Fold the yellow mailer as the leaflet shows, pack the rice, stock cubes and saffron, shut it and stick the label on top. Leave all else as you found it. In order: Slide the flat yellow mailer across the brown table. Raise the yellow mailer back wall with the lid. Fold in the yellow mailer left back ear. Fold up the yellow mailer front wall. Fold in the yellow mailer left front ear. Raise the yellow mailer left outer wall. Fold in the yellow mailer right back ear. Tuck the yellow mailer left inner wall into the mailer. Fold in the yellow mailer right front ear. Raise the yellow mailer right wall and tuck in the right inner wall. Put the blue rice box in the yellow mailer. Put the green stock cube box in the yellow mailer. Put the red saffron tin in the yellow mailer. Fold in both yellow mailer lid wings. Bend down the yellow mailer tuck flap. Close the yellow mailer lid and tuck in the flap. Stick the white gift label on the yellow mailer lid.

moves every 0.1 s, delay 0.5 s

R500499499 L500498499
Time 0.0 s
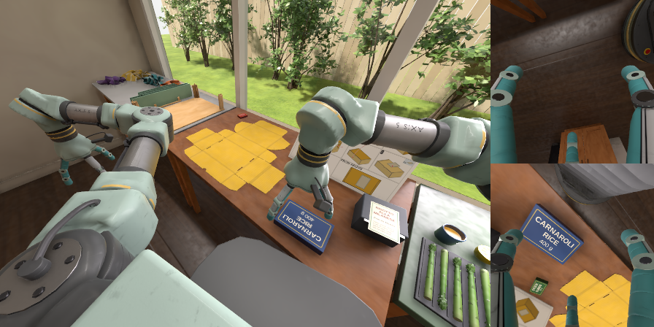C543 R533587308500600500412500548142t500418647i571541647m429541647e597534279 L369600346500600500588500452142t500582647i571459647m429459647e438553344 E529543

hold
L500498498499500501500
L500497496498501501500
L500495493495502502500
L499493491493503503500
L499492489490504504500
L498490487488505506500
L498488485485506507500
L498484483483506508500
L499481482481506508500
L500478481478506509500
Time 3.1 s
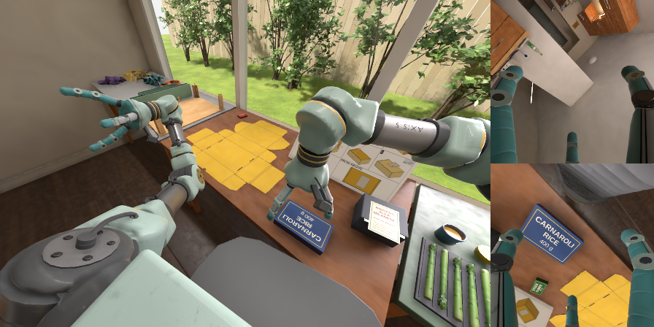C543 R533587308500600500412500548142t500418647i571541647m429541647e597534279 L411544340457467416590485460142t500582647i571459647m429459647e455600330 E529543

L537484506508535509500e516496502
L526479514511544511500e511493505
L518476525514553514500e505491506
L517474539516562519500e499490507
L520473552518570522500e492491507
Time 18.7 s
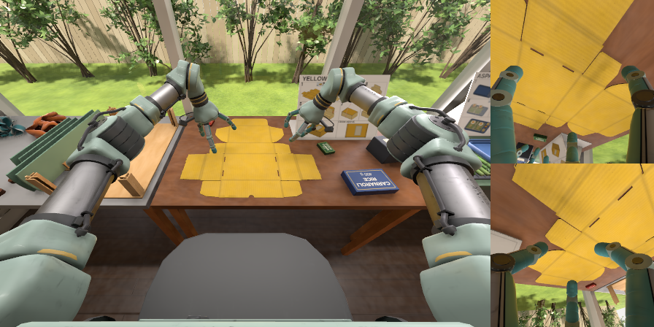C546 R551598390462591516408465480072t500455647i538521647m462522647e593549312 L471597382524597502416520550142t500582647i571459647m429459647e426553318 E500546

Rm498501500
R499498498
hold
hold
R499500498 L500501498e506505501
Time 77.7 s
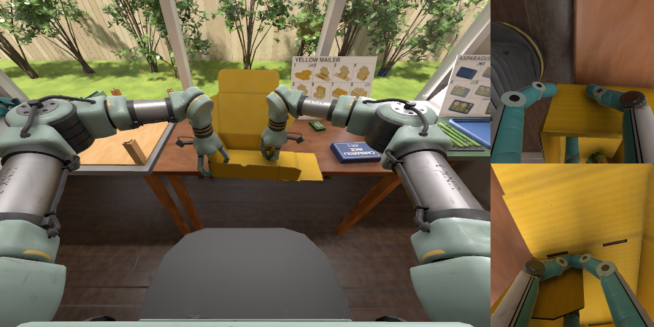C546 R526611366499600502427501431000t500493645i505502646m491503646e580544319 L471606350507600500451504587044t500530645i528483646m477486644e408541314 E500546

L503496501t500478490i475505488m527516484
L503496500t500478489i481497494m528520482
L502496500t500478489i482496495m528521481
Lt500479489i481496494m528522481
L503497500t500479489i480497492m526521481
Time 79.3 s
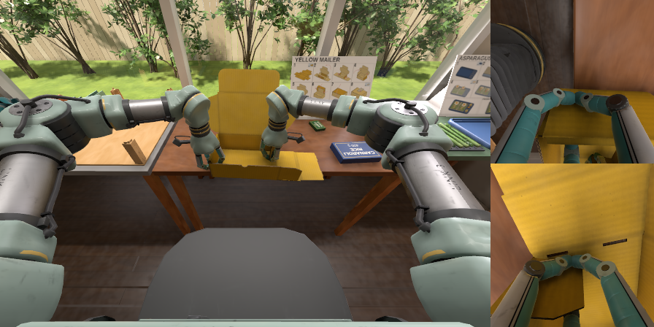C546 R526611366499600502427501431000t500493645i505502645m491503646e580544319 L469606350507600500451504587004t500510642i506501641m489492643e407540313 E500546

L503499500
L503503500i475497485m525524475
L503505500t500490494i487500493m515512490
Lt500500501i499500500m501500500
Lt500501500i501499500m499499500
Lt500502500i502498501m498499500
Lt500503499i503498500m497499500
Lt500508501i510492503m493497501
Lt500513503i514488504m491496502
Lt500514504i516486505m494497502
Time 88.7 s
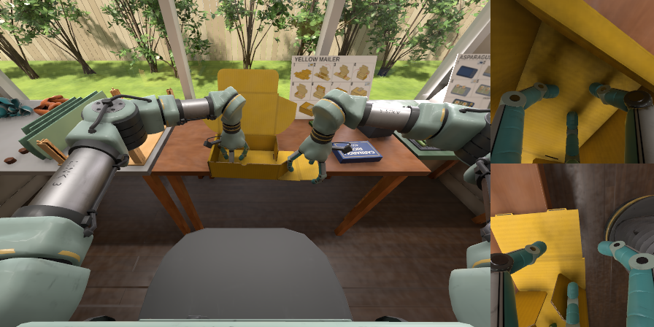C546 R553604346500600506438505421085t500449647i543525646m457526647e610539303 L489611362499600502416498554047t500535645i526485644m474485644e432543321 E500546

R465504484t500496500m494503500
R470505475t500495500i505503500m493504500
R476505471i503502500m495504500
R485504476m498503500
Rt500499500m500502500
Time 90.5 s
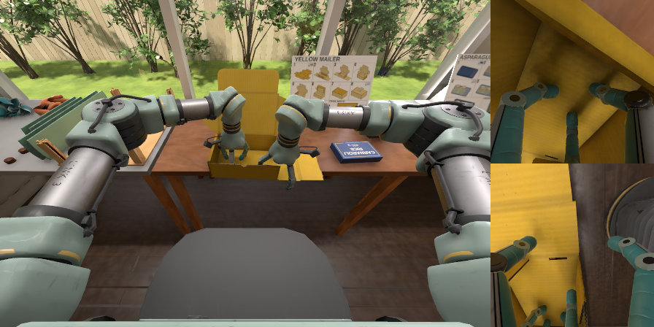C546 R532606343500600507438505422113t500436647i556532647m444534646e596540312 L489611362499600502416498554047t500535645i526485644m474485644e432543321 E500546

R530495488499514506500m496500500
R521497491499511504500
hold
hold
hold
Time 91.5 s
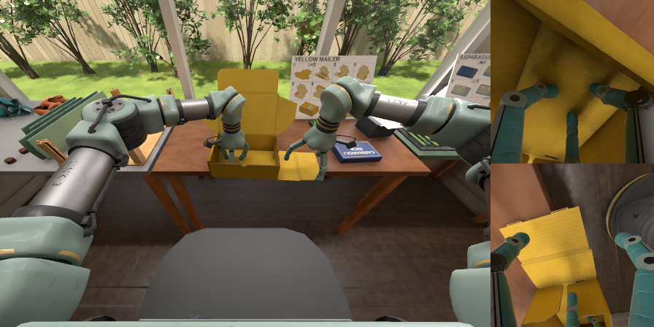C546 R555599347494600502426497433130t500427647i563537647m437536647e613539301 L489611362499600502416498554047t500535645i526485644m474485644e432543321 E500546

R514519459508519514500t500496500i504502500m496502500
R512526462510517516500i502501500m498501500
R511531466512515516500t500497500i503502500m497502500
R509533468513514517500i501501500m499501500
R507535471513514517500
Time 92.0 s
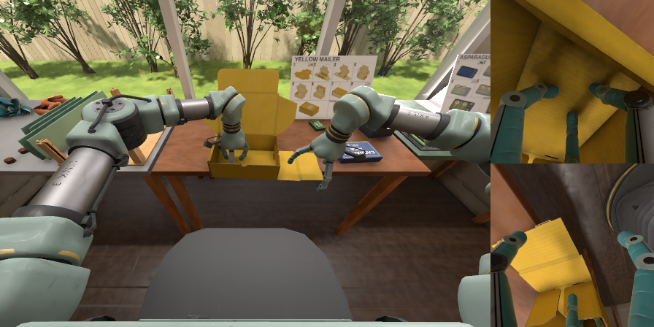C546 R559601337485598509416492446140t500422647i568539647m433539647e624544290 L488611362499600502416498554047t500535645i526485644m474485644e432543321 E500546

R504538476513514517500
R501548485514512516500e512516459
R497555496514509514500
R496544511510505510500
R496524523
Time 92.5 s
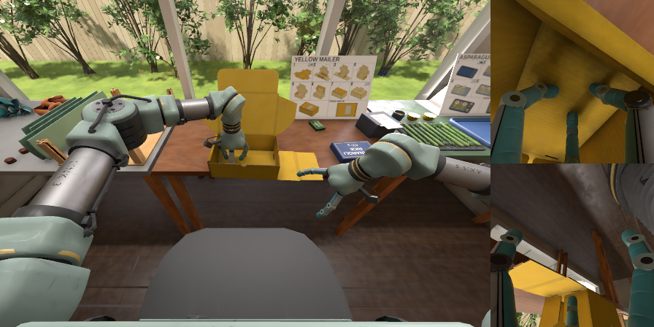C546 R563613324468590530409480464142t500418647i571541646m429541646e638555266 L488611362499600502416498554047t500535645i526485644m474485644e432544321 E500546

R497498527
R497481522500500500500
R495468513499500499500
R493461508498499498500
R488458508496497496500m497500499
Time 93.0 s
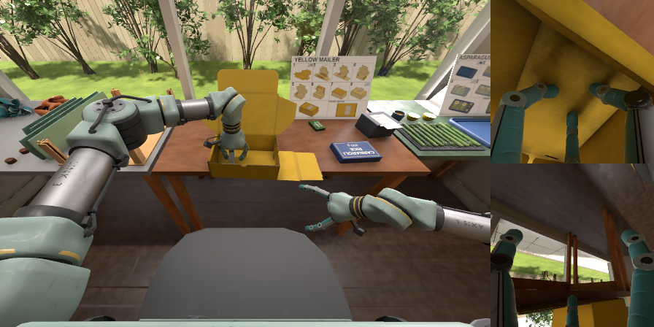C546 R562631324458577547410468471142t500418647i571541646m429541646e641563257 L488611362499600502416498554047t500535645i526485644m474485644e432544321 E500546

R484459510494495494500e491485529
R481460516492491492500m494500498e486481540
R479463519491489491500t500505500i496497500m498498498
R480470517493495493500t500512500i489494500m506494498
R480478512496503496500t500512500i490494500m508495499
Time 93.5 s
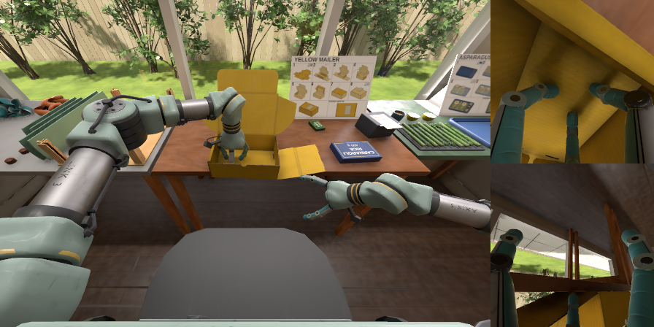C546 R561620330458578546410469470142t500418647i571541646m433541648e640560261 L488611363499600502416498554047t500536646i525485644m474485645e432544321 E500546

R482484506499511499500t500510500i490494500m509496499
R483486505501514501500t500507500i496498500m503499500
R483487506501516501500t500505500i496498500m503499500
R483487507502516501500t500500501i496498500m503499500
R483488507502516501500t500507502i482489501m518490500
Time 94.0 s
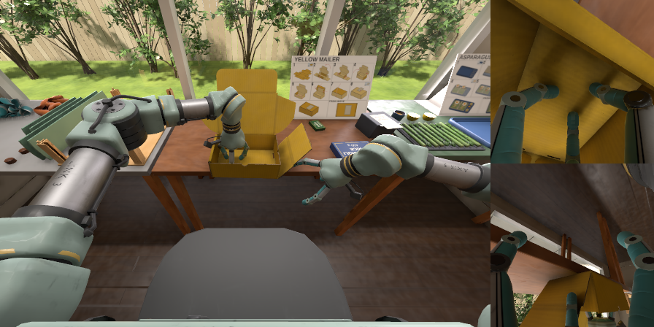C546 R554607335463586535410475466126t500428647i562536647m440534647e634554275 L489611362499600502416498554048t500535646i525485644m473486645e432544321 E500546

R483489507502515501500t500522500i466480496m533482495
R484490507502515501500t500531497i461477492m537479491
R485491508502515501500t500494498i513508499m484510499
R485490508503515501500m466520501
R485490509503515501500t500480500m458525500
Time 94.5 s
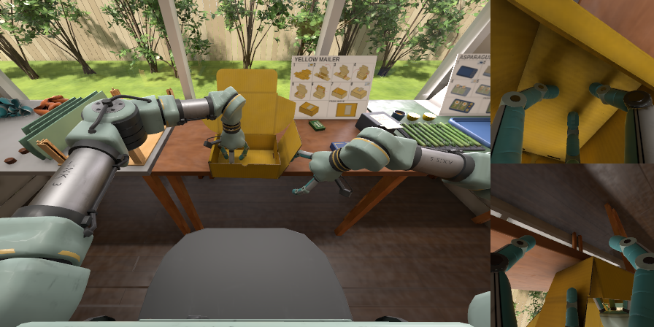C546 R548603337469585543405474483111t500434647i555532647m447530647e630553282 L489611362499600502416498554048t500535646i525485644m473486645e432544321 E500546

R484490510502514501500i513507499m472517494
R484491512500512500500m483511495
R483491513498510499500m492507497e474488525
R483492513497509499500m499503499
R487494509m504500501
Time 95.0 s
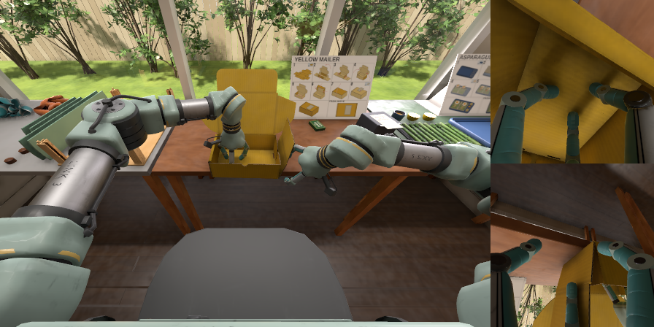C546 R542598341478583552404472504106t500439647i550529647m445531647e622553292 L489611362499600502416498554048t500535646i525485644m473486645e432544321 E500546

Rm507498502
Rm509497503
Rm510496503
Rm511496503
Rm511496502
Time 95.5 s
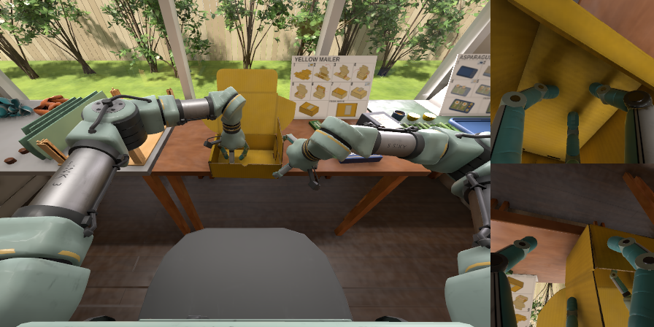C546 R536595346486584553406472519120t500437647i554531646m431539643e613549301 L489611362499600502416498554048t500535646i525485644m473486645e432544321 E500546

Rm509497501
R499500500m508498501
R497499504499499499500
R495498508499498499500
R492498508
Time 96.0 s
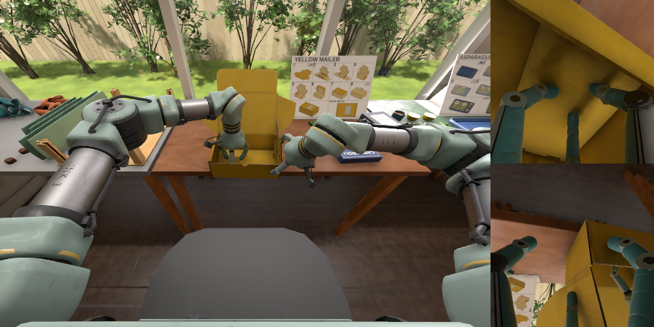C546 R536595346487584553406472520112t500437647i554531646m442533646e612549302 L489611362499600502416498554048t500535646i525485644m473486645e432544321 E500546

R489499506498499499500
R487500503497500499500m500505500
R486501502496500499500m499508500
R486503502496500499500m498509500
R486505502495500498500m497510500
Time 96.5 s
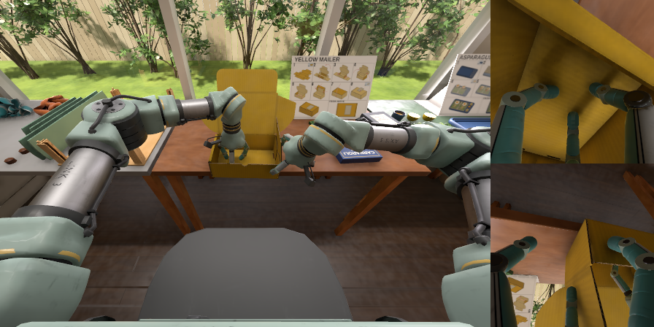C546 R535595348487584552406473519106t500437647i555531646m449527647e611549303 L489611362499600502416498554048t500536646i525485644m473486645e432544321 E500546

R486506503494500498500m497513500
R487507503492500498500m498515500
R488508503492500498500m499515500
R491508502491499497500t500502500i498500501m505510500
R494507503491497497500t500506500i492497501m512498501
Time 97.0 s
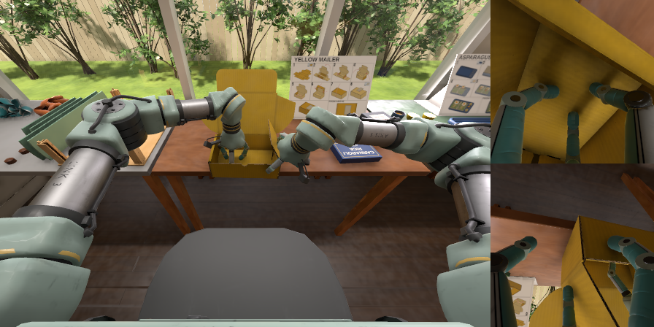C546 R531595348488586550406474522106t500437647i555531646m447522647e607548306 L488611363499600502416498554048t500536646i525485644m473486645e432544321 E500546

R497505503490494497500t500508500i490496501m514492501
R499504504490492497500t500506500
R501503504490491497500
hold
Rt500501500i494497500m508496501
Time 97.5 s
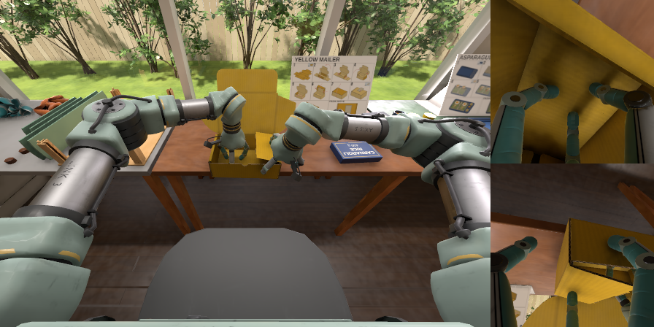C546 R528598349491591541405479525112t500439647i555530647m441535646e601548309 L489611362499600502416498554048t500535646i525485644m473486645e432544321 E500546

Rt500503500i492496500m509495501
Rt500495500i501501500m501500501
hold
Ri502502499
Ri501502499
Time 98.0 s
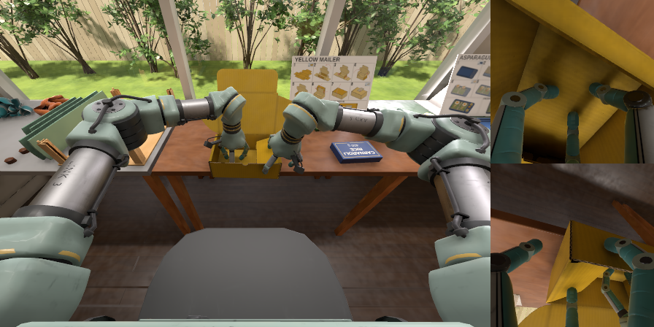C546 R528598350490595531403484517099t500445647i550529647m448530646e600547310 L489611362499600502416498554048t500535646i525485644m473486645e432544321 E500546

Ri500501500
Rm502498500
hold
hold
R501503502497494499500t500502500i498498500m503497500
R502505503495488498500t500506500i493496500m508495501
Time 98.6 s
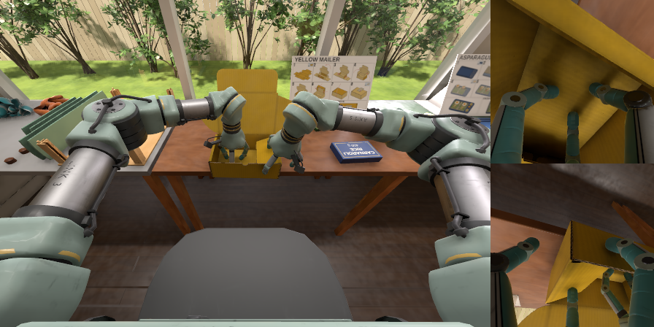C546 R528598350490595531403484517104t500440647i552530647m448531646e600547310 L489611362499600502416498554048t500535646i525485644m473486645e432544321 E500546

R503507504493483497500t500516499i480488498m521487499
R503508503493482497500t500519498i476486497m526485498
R504510501494481496500t500523496i467481493m535480493
R506511499496480496500t500513498i473485495m524485495
R508512497497479496500t500486502i506504501m486505502
R508511496498478496500t500489503i506503502m483506504
R506511495498478496500t500486501i515509501m474511502
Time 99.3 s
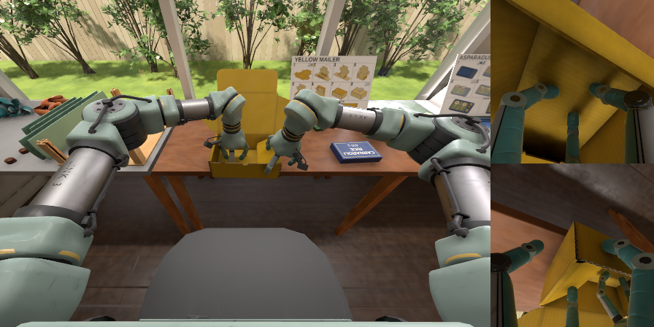C546 R528600350487596524401486503081t500455646i544525646m458525646e600547310 L489611362499600502416498554048t500535646i525485644m473486645e432544321 E500546

R503511494498477496500t500499500i503502500m488504500
R501510494498478496500t500498500i502501500m491503499
R500509494497477496500t500502500i497498500m495502499
R499506495497478496500t500506499i493495499m509495500
R499502497498478496500i493496499m512494500
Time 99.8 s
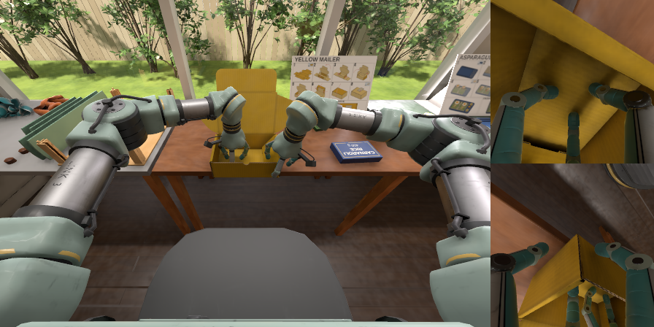C546 R529603349486598517403490477076t500454647i539523647m460524647e601547310 L489611362500600502416499554048t500535646i525484644m471486645e432544321 E500546

R499499498498478496500t500506499i494496499m513494500
R499498499498477496500t500505500i494497499m511495500
R498497504498477496500t500506500i495497499m510495499
R498498510498477496500t500505500i495497499m509495499
R497498515498478496500t500505500i495497500m508496500
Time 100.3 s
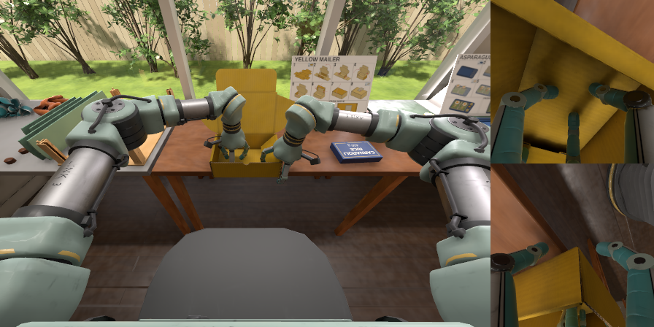C546 R530607346487599509415494448081t500456646i539522646m450528646e600547310 L489611362500600502416499554048t500535646i525484644m471486645e432544321 E500546

R497498516498479497500t500505500i495497500m508496500
R498498512498485497500t500505500i496498500m507495500
Rt500496501i503502501m503497500
Rt500494501i503500501m503497500
R498499502501499500500t500499501i499499500m501497500
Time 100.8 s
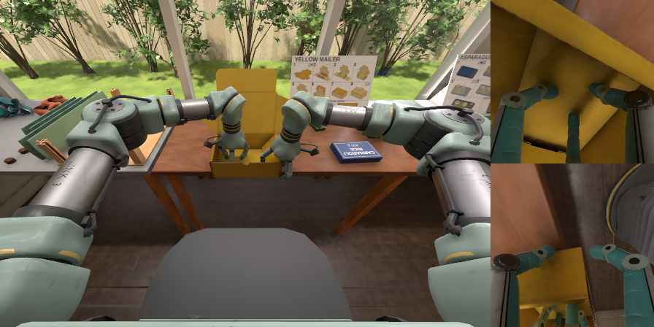C546 R530607348491600503437496422060t500465646i530517645m462523646e596543312 L489611362500600502416499554048t500535646i525484644m471486645e432544321 E500546

Rt500508499i492495498m507495499
Rt500515496i483490495m515490496
Rt500520493i476487490m523485491
Ri480491493m520487492
Rt500510497i490499497m508495497
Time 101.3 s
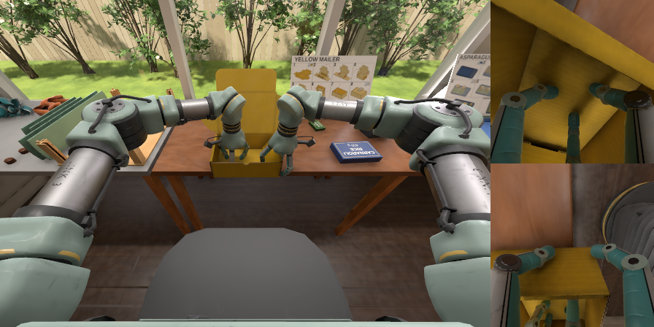C546 R529606351493600500448496415061t500463647i534519647m466521646e592541314 L489611362500600502416499554048t500535646i524484644m471486645e432544321 E500546

R497497499t500510498i493502501m504497500
R498497499t500509498i495503501m503497500
Rt500512496i491501498m506495498
R498498499t500516493i485497494m513490494
R498498499t500517493i483496493m515489492
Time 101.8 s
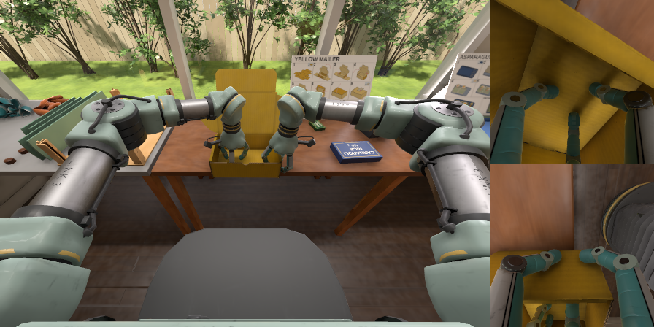C546 R530607351493600500448497415032t500474644i521508642m479513643e592541313 L489611362499600502416498554048t500535646i525485644m471486645e432544321 E500546

R499497499t500521490i477492488m522485487
R499497499t500521489i477492487m525483485
R499497499t500521488i478494487m527482482
Rt500524487i478496489m531479479
R499496499i479498490m531478478
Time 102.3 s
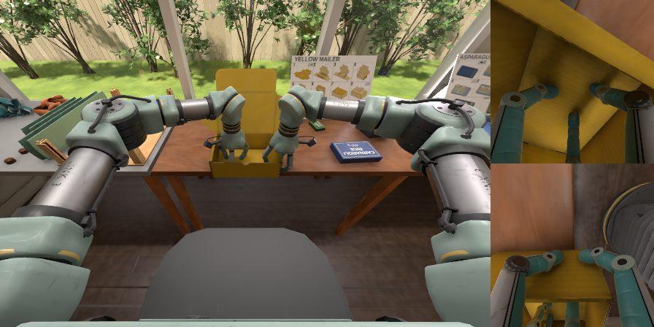C546 R530606351493600500448497415029t500478644i518508643m478513644e593541313 L489611362499600502416499554048t500535646i525485644m471486645e432544321 E500546

Ri480499491
R499495499t500521489i480500491m529478478
Rt500518490i482499491m523483482
R498495500m523482482
R498496500t499519489i480498490m525481480
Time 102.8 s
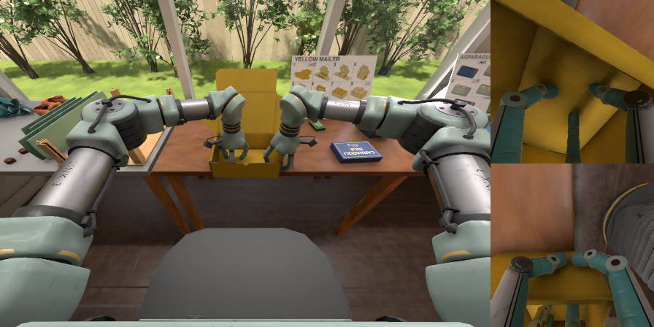C546 R531606351493600500448497415014t500486642i510501640m482512643e593541313 L489611362499600502416499554048t500535646i525485644m472486645e432544321 E500546

R498496500t499519488i480498489m526480479
hold
Rt499519487i480498488m527480477
hold
Rt499519487i480499489m527479476
hold
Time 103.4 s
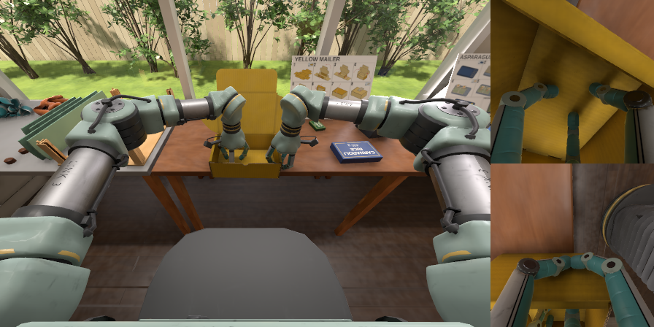C546 R532606351494600500448497415004t500492642i506501641m487508643e594541313 L489611362499600502416499554048t500535646i526485644m472486645e432544321 E500546

R498499500
R498503500t499519487i480500489m528479475
R498505500t499510494i491498495m515488489
Rt500499500i499500500m501500500
Rt500498500i501501500m499500500
Rt500498500i502502500m498501500
Rt500497500i503502500m497501500
Rt500491501i510507502m493504501
Rt500486503i513510504m490505502
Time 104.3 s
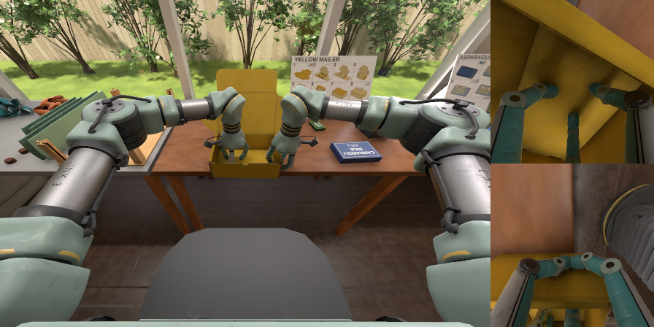C546 R532606351493600501448497415005t500491643i507501641m487508643e594541313 L489611362499600502416499554048t500535646i526485644m472486645e432544321 E500546

Rt500485504i512510505m493504503
Rt500492503m498501502
Rt500498501i503503502
hold
hold
